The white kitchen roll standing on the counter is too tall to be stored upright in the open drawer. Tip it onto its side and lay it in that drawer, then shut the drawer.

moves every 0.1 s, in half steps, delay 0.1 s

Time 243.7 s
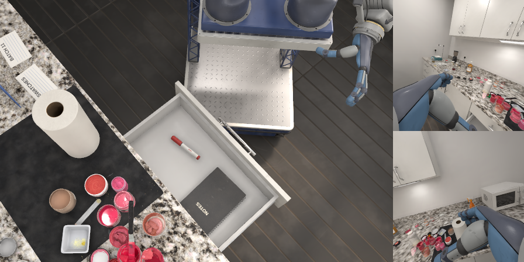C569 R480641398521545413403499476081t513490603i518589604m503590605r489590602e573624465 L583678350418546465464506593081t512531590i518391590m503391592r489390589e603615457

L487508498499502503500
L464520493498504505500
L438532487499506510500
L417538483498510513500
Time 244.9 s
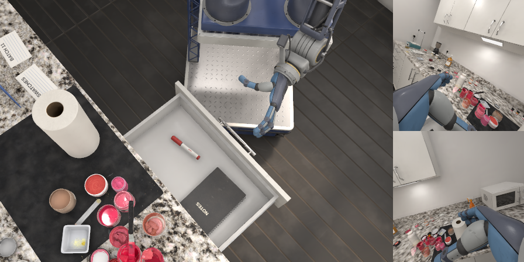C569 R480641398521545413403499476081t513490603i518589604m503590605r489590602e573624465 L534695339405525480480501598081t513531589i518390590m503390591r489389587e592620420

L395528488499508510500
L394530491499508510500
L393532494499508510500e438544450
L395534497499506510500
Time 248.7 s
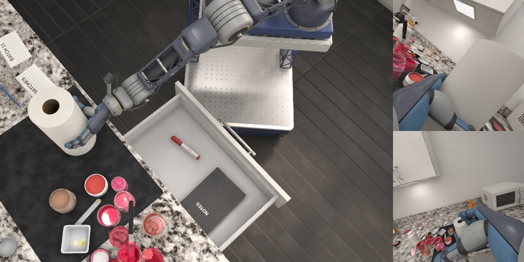C569 R479642398521545413403499476081t513490603i518589604m503590605r489590602e573625465 L420730342400500497497500600081t513531589i518391590m503396597r489397594e528689398

L496498509t500488508i500508505m500503500
L496498505m500504501
L495498503t499492505i500507504m500507503r501503502
L495498503r501504502
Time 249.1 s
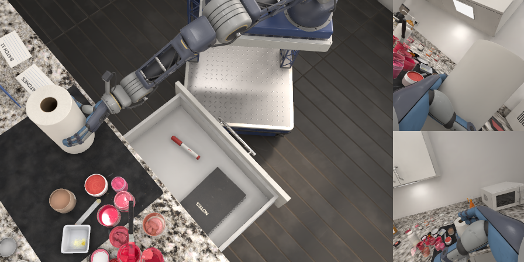C569 R479641398521545413403499476081t513490603i518589604m503590605r489590602e573625465 L419730344400500497497500600081t513524595i518396594m503397596r489397594e527689399

L495498503r501505502
L497498502t499493503i500506503m500507502r500504502
L497498502t499493503i500507503m500507502
L497498502t499493503i500507503m500507502
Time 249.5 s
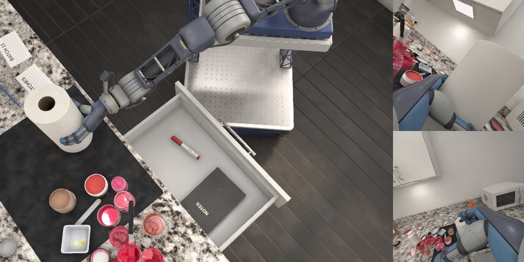C569 R479642398521545413403499476081t513490603i518589604m503590605r489590602e573625465 L418730344400500497497500600081t513521597i518400596m503400599r490400596e527690399

L497498502i500506503m501507503r500503501
L497498502t499494503r500503501
L495498503t499494503i500506503m500507503r500501500
L495496503t499493502i499506503m500507502r500500501
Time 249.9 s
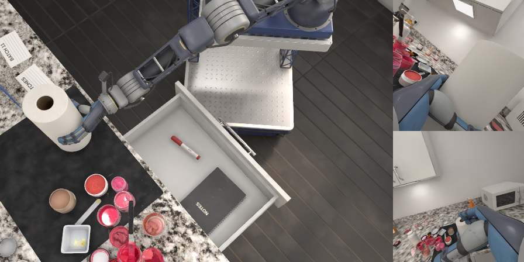C569 R479642398521545413403499476081t513490603i518589604m503590605r489590602e573625465 L417730344400500497497500600081t513518598i518403598m504404601r490403597e526692400

L495496503t499492503i499506503m500507502r500499500
L495496503i499506503m500507502
L497498502t500492503i500507503r500501501
L497498502i500507503m500507502
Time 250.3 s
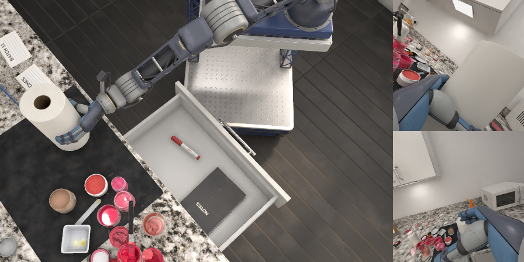C569 R479642398521545413403499476081t513490603i518589604m503590605r489590602e573625465 L415730344400500497497500600081t512517599i518405600m503406602r490403598e526693400

L497498502t500491503i500507503m500508502
Lt499491503r500502501
hold
hold
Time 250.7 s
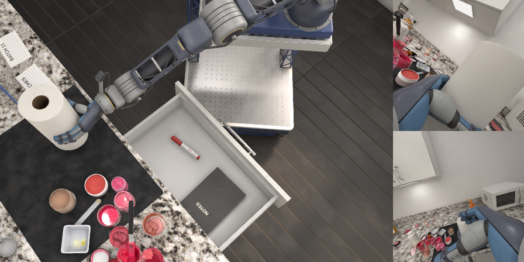C569 R479642398521545413403499476081t513490603i518589604m503590605r489590602e573625465 L415730344400500497497500600081t512516600i518406601m503407603r490404599e525694401

Lt500491503i499507503m500507502r500502501
hold
L501496502
L500494504
Lr500501501
hold
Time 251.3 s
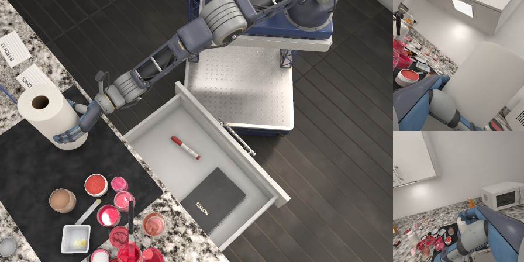C569 R479642398521545413403499476081t513490603i518589604m503590605r489590602e573625465 L415730344400500497497500600081t512515601i517407602m503408604r490407600e525694401

hold
L505480504t500492502r500503501
L510460506
L523438508496502497500
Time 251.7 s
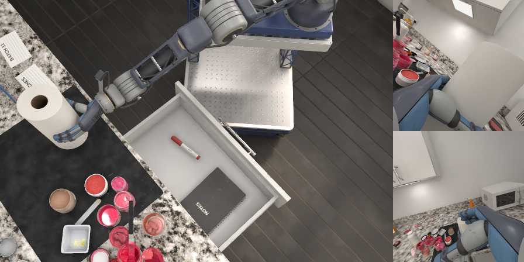C569 R479642398521545413403499476081t513490603i518589604m503590605r489590602e573625465 L415729344400500497497500600081t512514601i517407602m503408604r490407601e526692401

L535428510492502491500i500506502m501507501r500503501
L552428510487504482500
L563440510484508475500r500504501
L574458509479510471500
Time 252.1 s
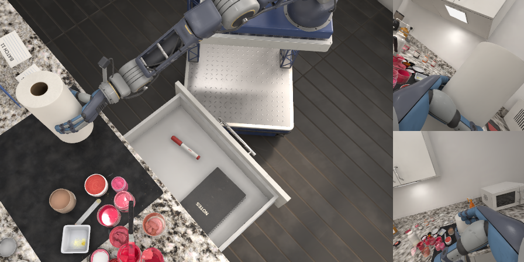C569 R479641398521545413403499476081t513490603i518589604m503590605r489590602e573625465 L422715346400507499499506600081t512514601i517407602m503408604r490408601e531673400

L580478508479510471500i500505501r500505502e547418510
L580494508479510471500
L579504506479510471500
L577516507479510471500i500504501r500506502
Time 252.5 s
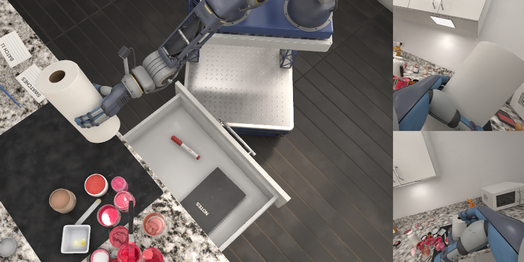C569 R479641398521545413403499476081t513490603i518589604m503590605r489590602e573625465 L439711347404529503509520598081t513514601i517408601m503409604r490409602e542655402

L574524509479508471500
L571530508479508471500
L567536508479510471500
L563542506479510471500
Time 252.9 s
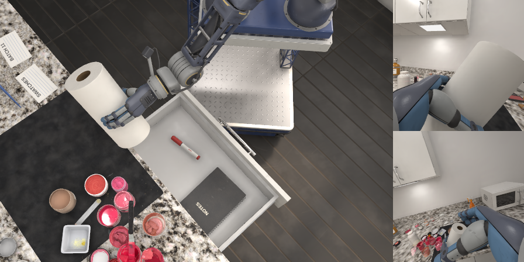C569 R479641398521545413403499476081t513490603i518589604m503590605r489590602e573625465 L455717348413549503521532592081t513514601i517408601m503409604r490410602e549647403

L559548508479510471500
L555552508480510472500t498492501i501503501r500506502e494498506
L550558506479508471500e487506505
L544562505479508471500e483512503
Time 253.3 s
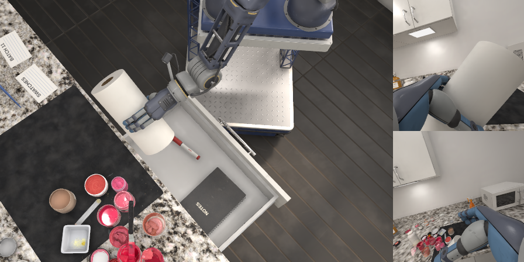C569 R479641398521545413403499476081t513490603i518589604m503590605r489590602e573624465 L469728349426567499536540584081t514513601i517408601m503409604r490410602e550645404

L540566502481508470500
L536568503481510470500
L529572502479510471500
L524576498479508471500
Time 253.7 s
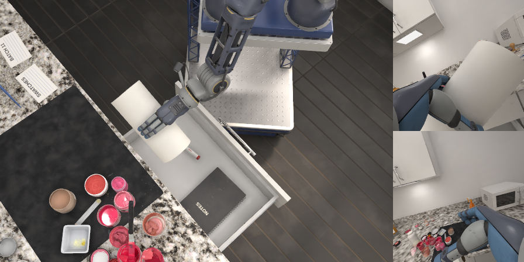C569 R479641398521545413403499476081t513490603i518589604m503590605r489590602e573624465 L478743349442581492551543575081t514513601i518408601m503409604r490409602e546649404

L520578498480508472500
L514576497481508474500
L509572495483508478500t497493501i501503501e457554506
L506562494489504485500
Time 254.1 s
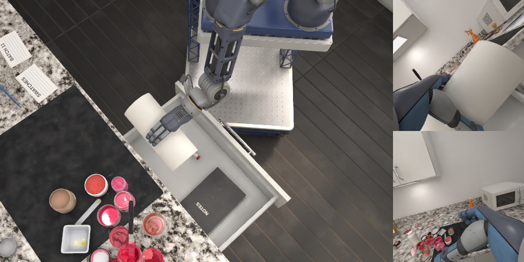C569 R479641398521545413403499476081t513490603i518589604m503590605r489590602e573624465 L483761348459590482564542564081t514513601i518408601m503409604r490409602e538659404

L504546495494502494500
L503524498
hold
L499496503
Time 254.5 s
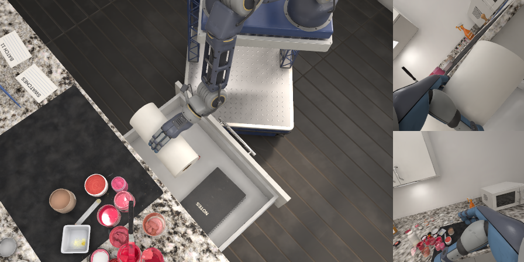C569 R479641398521545413403499476081t513490603i518589604m503590605r489590602e573625465 L484772346465591478568541560081t514513601i518408601m503409604r490409602e533667403

hold
hold
hold
L501518502
L500544500499500498500
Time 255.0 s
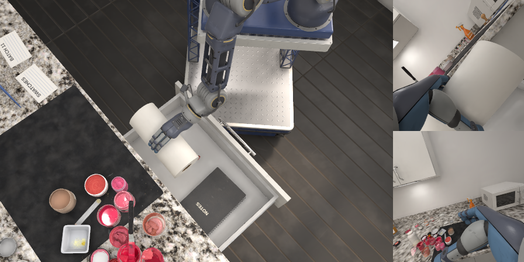C569 R479642398521545413403499476081t513490603i518589604m503590605r489590602e573625465 L484772346465591478568541560081t514513601i518408601m503409604r490409602e533667403

L502568499498500497500
L499578498496500497500
L498588497494498497500e471586498
L493590492493498495500t496493501i500502501m501506501e471596502
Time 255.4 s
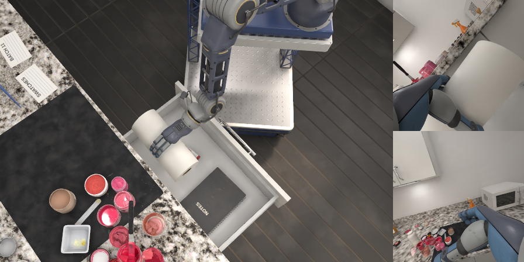C569 R479642398521545413403499476081t513490603i518589604m503590605r489590602e573625465 L484785346466591477569540560081t514513601i518408601m503409604r490409602e529679400

L485588486492500493500
L478580478494500494500
L473562476496500497500
L473548476
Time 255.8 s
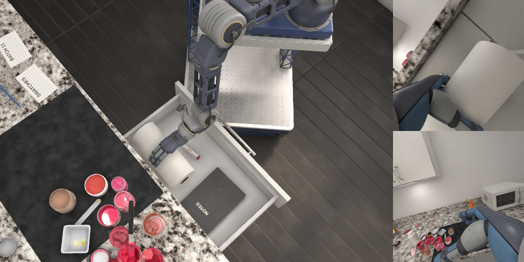C569 R479642398521545413403499476081t513490603i518589604m503590605r489590602e573624465 L480805342470591472571540558081t513513601i518407601m503409604r490409602e525699400

L478536481
L484530484
L490522490
L494518497
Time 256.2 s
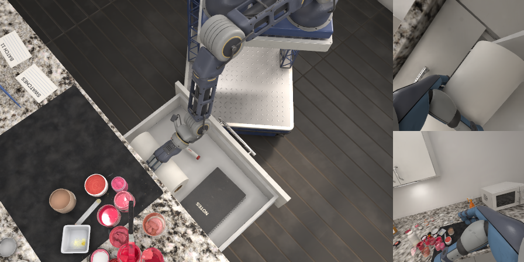C569 R479641398521545413403499476081t513490603i518589604m503590605r489590602e573624465 L475814337470591472570541558081t513513601i518407601m503409604r490409602e526711398

L497508499
hold
hold
hold
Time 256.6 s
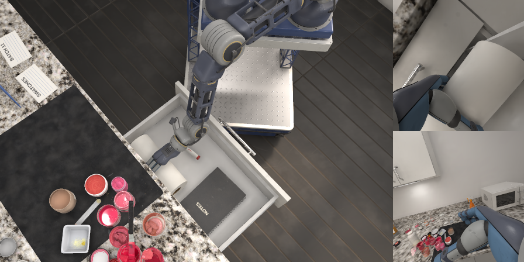C569 R479641398521545413403499476081t513490603i518589604m503590605r489590602e573624465 L474817336470591472570541558081t513513601i518407601m503409604r490409602e527715398

L501498502t498497501i500501501m500503501r500503501
Lt500501500i500500501m500501500r500500501
Lt500502499i500498499m500498499r500498499
Lt500503498i500496497m500496497r500496497
Lt502508495i500489491m500489492r500484489
Lt501516487i500485489m500486490r500483487
Lt497515486i500489492m500487491r500488491
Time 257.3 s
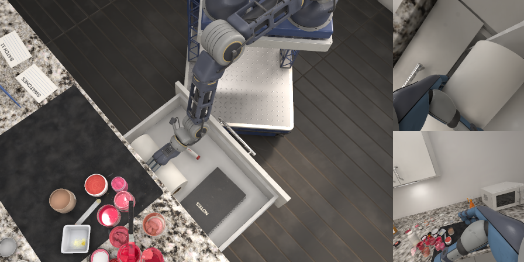C569 R479642398521545413403499476081t513490603i518589604m503590605r489590602e573624465 L474817336470591472570541558081t514518599i518402598m503404601r490403599e527715398

Lt497509487i500494496m500491494r500494494
Lr500497497
Lt502503495
L508488509
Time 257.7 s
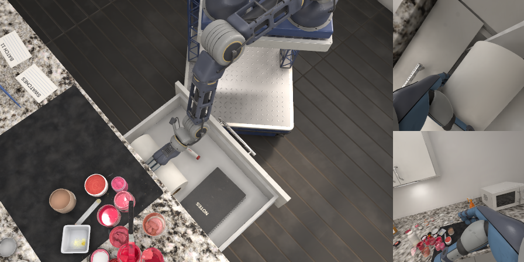C569 R479642398521545413403499476081t513490603i518589604m503590605r489590602e573624465 L474817336470591472570541558081t510530589i518390590m503390591r490390588e527715398

L523472521t505505494
L540454535500500500500t503502499
L556442546501500497500t502501500
L566438552504500495500e492412518
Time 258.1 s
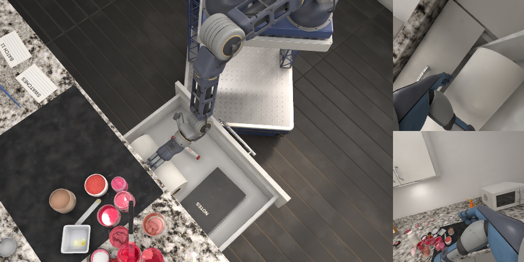C569 R479641398521545413403499476081t513490603i518589604m503590605r489590602e573624465 L479812340471591472570541558081t512531588i518390590m503389591r490389588e526707399

L574440555506498494500
L580446556506498494500
L584452556508500493500
L587460557508500493500
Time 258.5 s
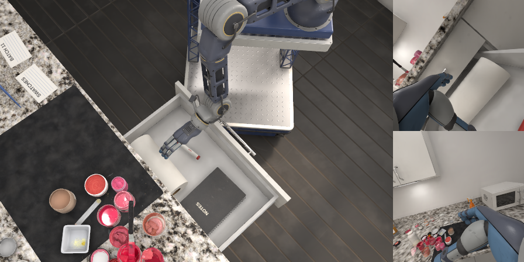C569 R479641398521545413403499476081t513490603i518589604m503590605r489590602e573624465 L495800352474593475571536560081t513531588i518390590m503389591r490389588e525689402

L589466560506498494500e510454506
L592474561506498494500e507468505
L592482561508500493500e510480497
L593494560508500493500e509496488
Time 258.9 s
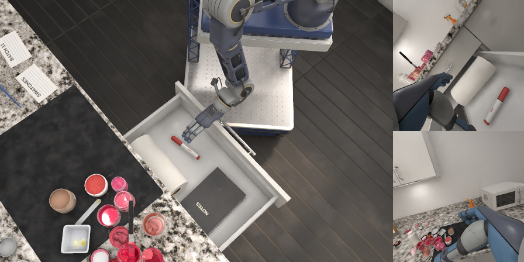C569 R479641398521545413403499476081t513490603i518589604m503590605r489590602e573624465 L514792364478595479572530562081t513531588i518390590m503389591r490389588e528678403

L591502559508500493500e507516484
L591514559508498493500
L589526560506498494500
L582542555506500494500
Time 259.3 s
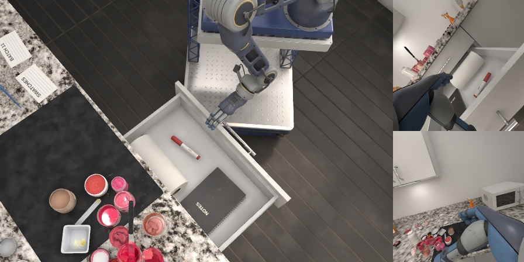C569 R479641398521545413403499476081t513490603i518589604m503590605r489590602e573624465 L535793377483597484573523564081t513531588i518390590m503389591r490389588e529681400

L574560546506500494500
L554576531e504610475
L527584512502500499500e504600486
L503572496e503566494
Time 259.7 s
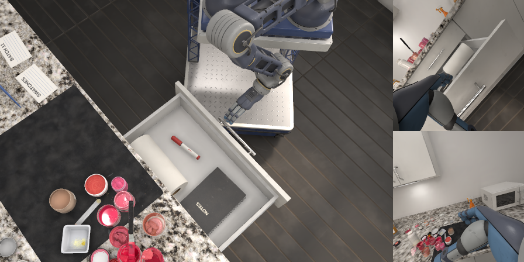C569 R479641398521545413403499476081t513490603i518589604m503590605r489590602e573624465 L550805386487598488574518565081t513531588i518390590m503389591r490389588e530701393

L488548486e500532500
L486524487e497508502
L492508493
L497500499
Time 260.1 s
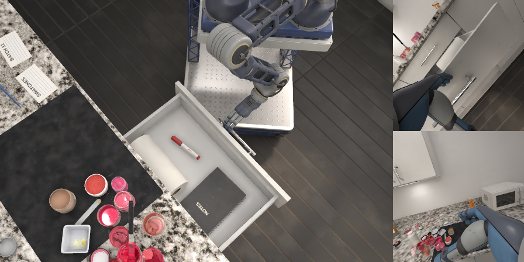C569 R479641398521545413403499476081t513490603i518589604m503590605r489590602e573624465 L549817384487598488574518565081t513531588i518390590m503389591r490389588e531711392

hold
hold
L499498498
L496498497
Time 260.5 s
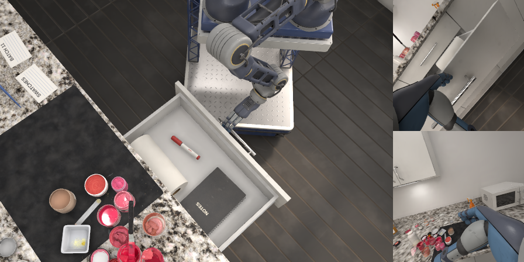C569 R479641398521545413403499476081t513490603i518589604m503590605r489590602e573625465 L549817384487598488574518565081t513531588i518390590m503389591r490389588e531711392

L495498496
L496498497
L496498497
L494498497
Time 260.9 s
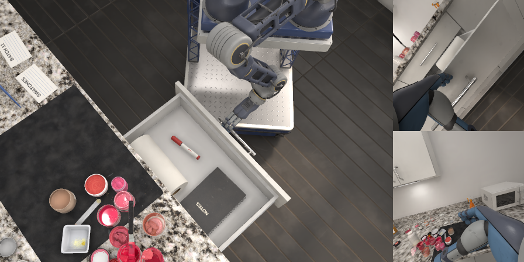C569 R479641398521545413403499476081t513490603i518589604m503590605r489590602e573625465 L548817383487598488574518565081t513531588i518390590m503389591r490389588e531710392

L494498497
L495498496
L493498495
L491500492
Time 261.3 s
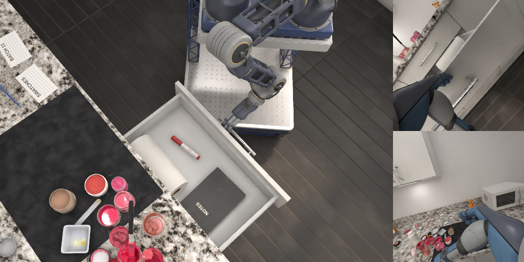C569 R479641398521545413403499476081t513490603i518589604m503590605r489590602e573625465 L547817382487598488574518565081t513531588i518391590m503391592r490390588e530709393

L486500487
L483500487m500498498
L482498485i499499499
L479498482m500497498
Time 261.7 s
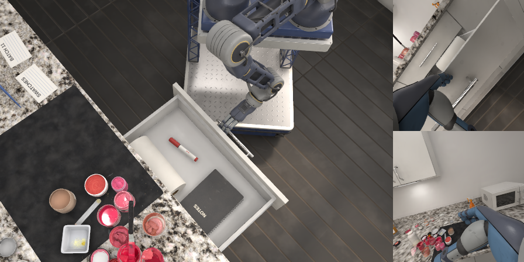C569 R479641398521545413403499476081t513490603i518589604m503590605r489590602e573625465 L545817380486598488574518565081t513531588i518391590m503391591r490390588e530708393

L478498481r499498499
L477498479i500498498m500496498
L473498476i500498499m500496498
L469498474
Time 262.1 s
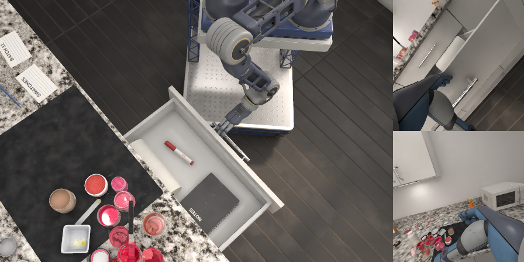C569 R479641398521545413403499476081t513490603i518589604m503590605r489590602e573625465 L540817377487598488574518565081t513531588i517390590m503391591r490390588e530705393

L468500472498500501500m500496498
L468500472497500504500
L464500470496500505500r500498499
L462502466496500505500e494496506
